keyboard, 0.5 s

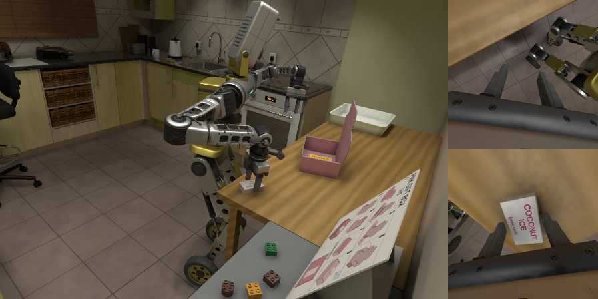R 147 582 912, -5 99 13, 35 14 -93, 62. L 396 460 1466, -8 97 -25, -97 -13 -21, 50. Base. Camera 611, 3 44 90, 100 -7 0

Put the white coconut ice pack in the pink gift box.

R> f6 x8
